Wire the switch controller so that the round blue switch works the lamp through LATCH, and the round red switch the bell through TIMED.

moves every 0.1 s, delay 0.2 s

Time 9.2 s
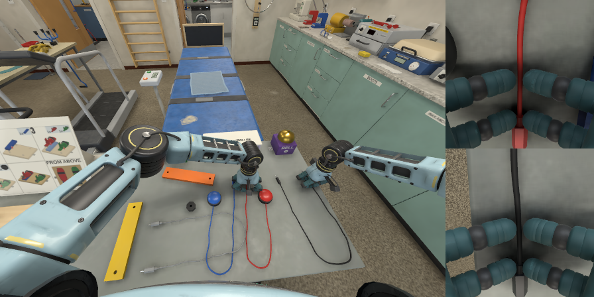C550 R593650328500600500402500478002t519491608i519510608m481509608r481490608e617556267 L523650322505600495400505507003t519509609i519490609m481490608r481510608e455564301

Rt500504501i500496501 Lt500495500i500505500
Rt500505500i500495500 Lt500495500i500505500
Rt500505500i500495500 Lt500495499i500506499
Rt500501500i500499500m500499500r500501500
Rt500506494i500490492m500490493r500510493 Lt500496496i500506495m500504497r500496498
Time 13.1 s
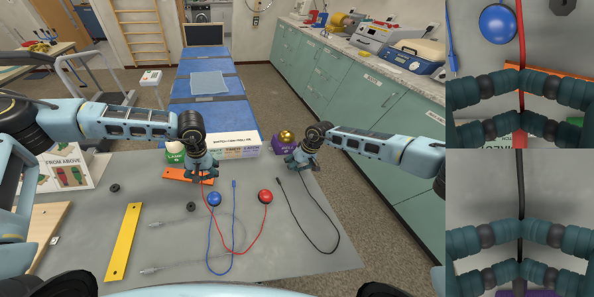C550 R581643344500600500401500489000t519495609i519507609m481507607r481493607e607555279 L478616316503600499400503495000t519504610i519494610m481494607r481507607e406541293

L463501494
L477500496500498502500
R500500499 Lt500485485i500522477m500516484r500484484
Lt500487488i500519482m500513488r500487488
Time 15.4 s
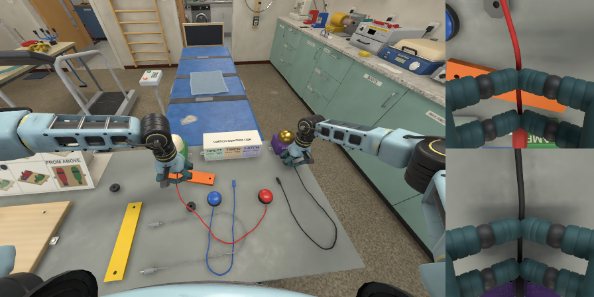C550 R578643349501600493401500488000t519495609i519507609m481507607r481493607e600557286 L459616314500600500401500489000t519504610i519493610m481494607r481507607e392541282

hold
hold
hold
hold
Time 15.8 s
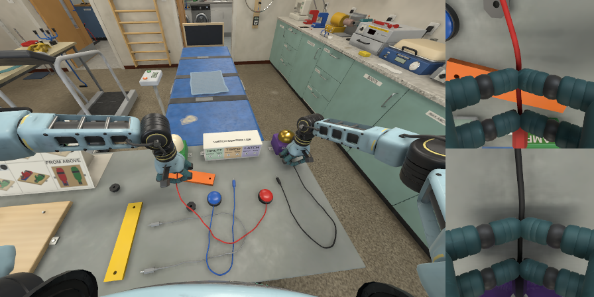C550 R577643350501600493401500488000t519495609i519507609m481507607r481493607e599557287 L459616314500600500401500489000t519504610i519493610m481494607r481507607e392541282

hold
R500500499
hold
hold
R500499502
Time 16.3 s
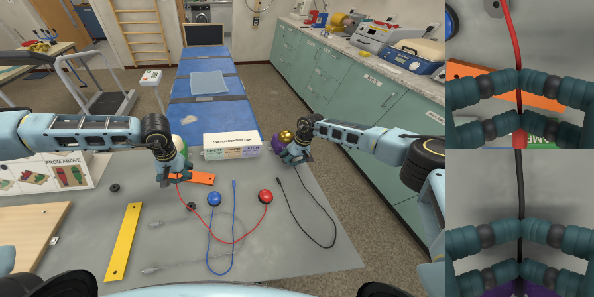C550 R577643350501600493401500488000t519495609i519507609m481507607r481493607e599557287 L459616314500600500401500489000t519504610i519493610m481494607r481507607e392541282

R500499504
R500499506
R499499507t500510492i500486488m500490491r500510491
R499499508t500511491i500484486m500488489r500512489
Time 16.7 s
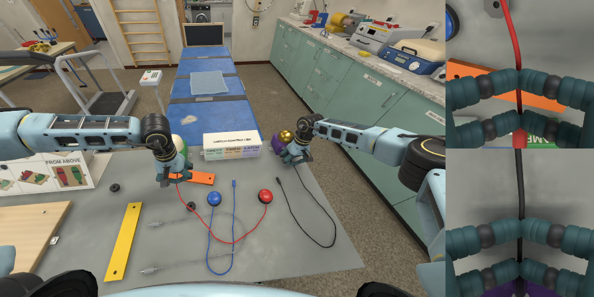C550 R578643351501600493401500488000t519495609i519507609m481507607r481493607e598558287 L459616314500600500401500489000t519504610i519493610m481494607r481507607e392541282

R498500507t500512489i500482483m500486487r500514487
R499499506t500513488i500480481m500484485r500516485
Rt500514486i500479478m500482482r500517482
Rt500515485i500478477m500482481r500518481
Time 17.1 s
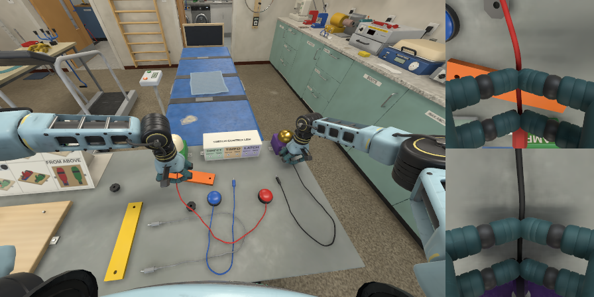C550 R577643353501600493401500488000t519495609i519507609m481507608r481493607e597559289 L459616314500600500401500489000t519504610i519493610m481494607r481507607e392541283

hold
hold
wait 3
R498498506
hold
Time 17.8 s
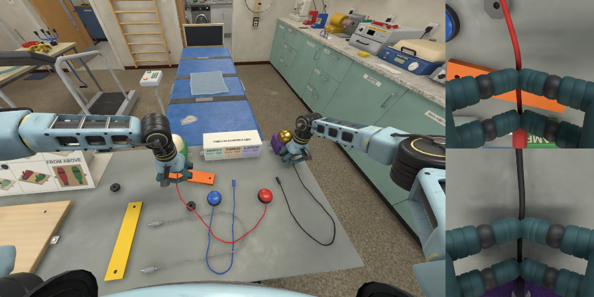C550 R577643354501600493401500488000t519495609i519507609m481507608r481493607e596559290 L459616315500600500401500489000t519504610i519493610m481494607r481507607e392541283

R498498504
hold
hold
hold
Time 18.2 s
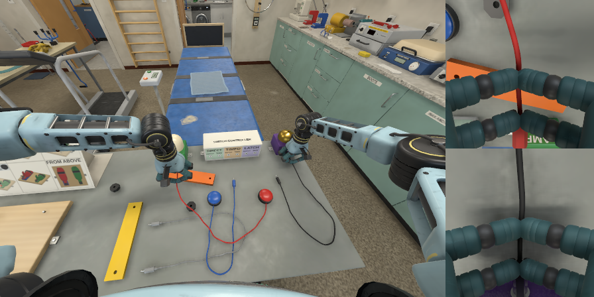C550 R577643354501600493401500488000t519495609i519507609m481507608r481493607e596559290 L459616314500600500401500489000t519504610i519493610m481494607r481507607e392541283

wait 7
R499498501
R499498499t500515486i500479478r500518482
Rt500509490i500485484m500487487r500513487
Rt500498497i500498495m500500497r500501497
R500499499t500489499i500509499m500509501r500491501
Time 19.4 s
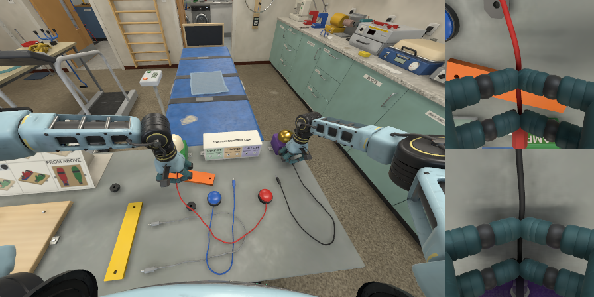C550 R577643354501600493401500488000t519495609i519507609m481507608r481493607e596559289 L459616314500600500401500489000t519504610i519493610m481494607r481507607e392541283

Rt500488501i500511501m500511502r500489502
R500499499t500490502i500511502m500512503r500488503
Rt500496501i500506501m500506501r500494501
Rr500499500
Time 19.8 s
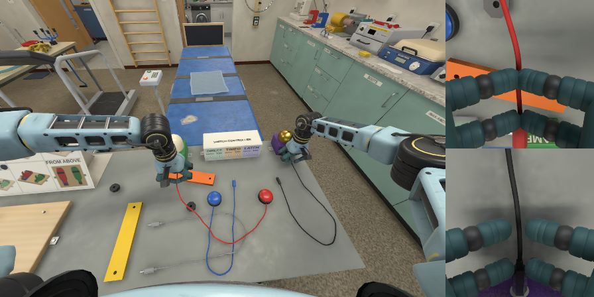C550 R577643353501600493401500488012t519485609i519513608m481514608r481486608e596558289 L459616314500600500401500489000t519504610i519493610m481494607r481507607e392541282

R500498498r500501500
R500494498m500499500
R500489498
R500481496
R498476493
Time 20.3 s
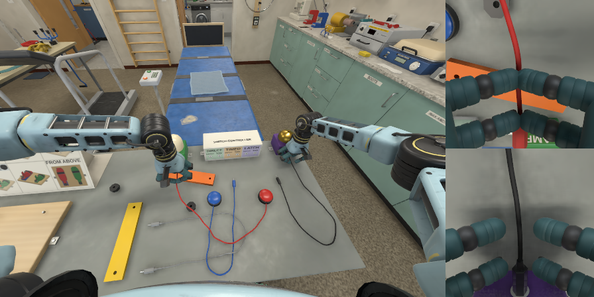C550 R577642353501600493401500488018t519483609i519517609m481518609r481483609e596558289 L459616314500600500401500489000t519504610i519493610m481494607r481507607e392541282

R487478487
R473485481501501500500
R457491474501503500500
R445494469502504500500
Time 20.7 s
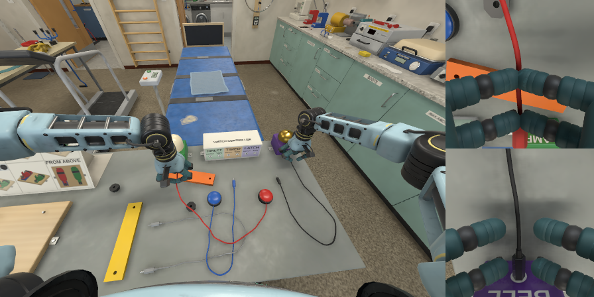C550 R577637352501600493401500488018t519483609i519517609m481517609r481483609e599555287 L459616314500600500401500489000t519504610i519493610m481494607r481507607e392541282

R438494466502504500500e496490503
R435495464502504501500e492490506
R434495463502504501500
R434495462502504501500
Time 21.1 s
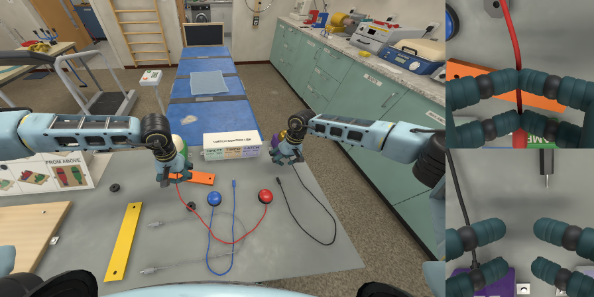C550 R564634345501600495400501491018t519483609i519517609m481517609r481483609e600552286 L459616314500600500401500489000t519504610i519493610m481494607r481507607e392541282

R433495463502504501500
R433495463502504501500
R434497463501504501500
R436500464501503500500
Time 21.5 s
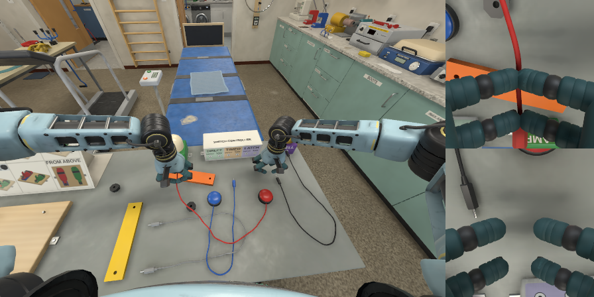C550 R542633333501600498400501496018t519483609i519517609m481517609r481483609e597549289 L459616314500600500401500489000t519504610i519493610m481494607r481507607e392541282

R442507467501503500500
R449514471e462505517
R460518477e469509513
R471518483e476508509
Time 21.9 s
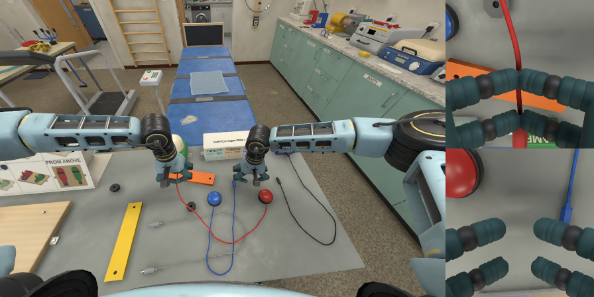C550 R522633322501600500400501499018t519483609i519517609m481517609r481483609e587549294 L459616314500600500401500489000t519504610i519493610m481494607r481507607e392541282

R483513489
R492507494
hold
hold
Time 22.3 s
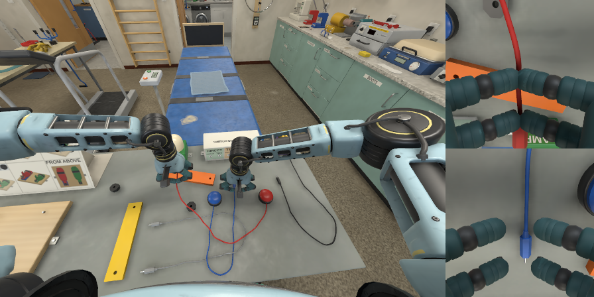C550 R512638316501600500400501501018t519483609i519517609m481517609r481483609e578551298 L459616314500600500401500489000t519504610i519493610m481494607r481507607e392541282

hold
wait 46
R500509500498500503500
R499518501497501505500
R499523502496501506500
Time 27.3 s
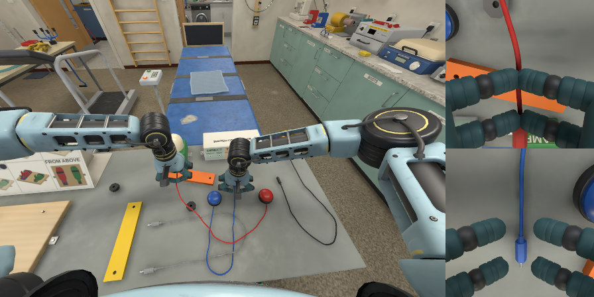C550 R511638316501600500400501500018t519483609i519517609m481517609r481483609e578550298 L459615314500600500401500489000t519504610i519493611m481494607r481507607e392540282

R499522501496501505500
R500518501
R500515499
R500513499
